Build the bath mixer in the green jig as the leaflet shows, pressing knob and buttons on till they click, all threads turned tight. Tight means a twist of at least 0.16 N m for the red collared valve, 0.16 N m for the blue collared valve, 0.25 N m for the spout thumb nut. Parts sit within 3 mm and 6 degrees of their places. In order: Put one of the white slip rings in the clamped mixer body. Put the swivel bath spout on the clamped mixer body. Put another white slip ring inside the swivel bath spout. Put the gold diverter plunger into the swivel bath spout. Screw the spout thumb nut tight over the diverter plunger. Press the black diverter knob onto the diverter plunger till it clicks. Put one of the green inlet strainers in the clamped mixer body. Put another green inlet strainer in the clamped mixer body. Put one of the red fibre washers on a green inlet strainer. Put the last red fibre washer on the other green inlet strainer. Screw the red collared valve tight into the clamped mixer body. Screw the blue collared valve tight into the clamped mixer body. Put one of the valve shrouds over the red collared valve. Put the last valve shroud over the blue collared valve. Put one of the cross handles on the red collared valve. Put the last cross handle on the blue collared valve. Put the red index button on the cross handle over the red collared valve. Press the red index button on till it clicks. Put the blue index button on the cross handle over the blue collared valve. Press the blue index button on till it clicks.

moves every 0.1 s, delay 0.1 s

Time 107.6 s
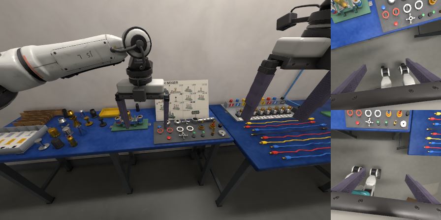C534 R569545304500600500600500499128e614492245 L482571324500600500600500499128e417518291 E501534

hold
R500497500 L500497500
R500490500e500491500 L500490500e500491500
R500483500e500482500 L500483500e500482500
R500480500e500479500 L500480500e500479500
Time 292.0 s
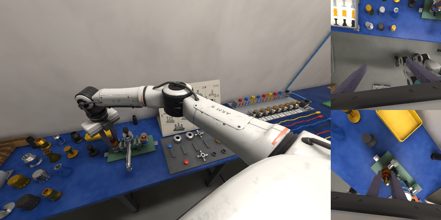C540 R432618325500600500558500581026e506544312 L387566234500600500587500550128e373529167 E470540

R500500500500505500500
R500500500500525500500
R500500500500546500504
R500500500500555500500
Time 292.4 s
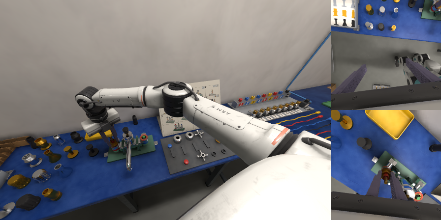C540 R432618325500600500584500555026e506544312 L387566234500600500587500550128e373529167 E470540

R500500500500556500500
R500500500500557500500
R500500500500557500500
R500500500500557500500
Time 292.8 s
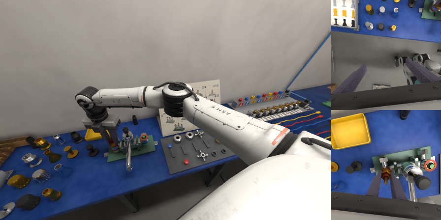C540 R432618325500600500596500472026e506544312 L387566234500600500587500550128e373529167 E470540

R500500500500558500500
R500500500500558500500e502504500
R500500500500557500500
R500500500500557500500
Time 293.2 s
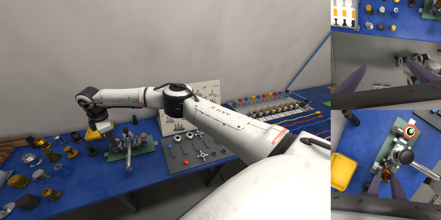C540 R432618325500600500540500408026e506545312 L387566234500600500587500550128e373529167 E470540

R500500500500557500500
R500500500500557500500
R500500500500557500500
R500500500500557500500
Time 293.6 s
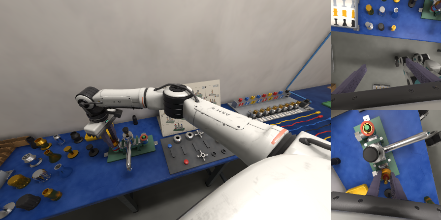C540 R432618325500600500456500410026e506546312 L387566234500600500587500550128e373529167 E470540

R500500500500558500500
R500500500500558500500
R500500500500557500500
R500500500500557500500
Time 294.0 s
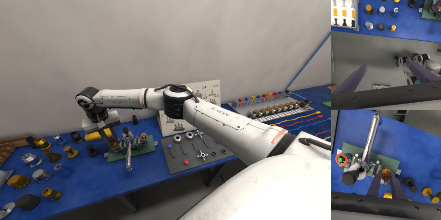C540 R432618325500600500403500477026e506546312 L387566234500600500587500550128e373529167 E470540

R500500500500557500500
R500500500500557500500
R500500500500557500500
R500500500500558500500
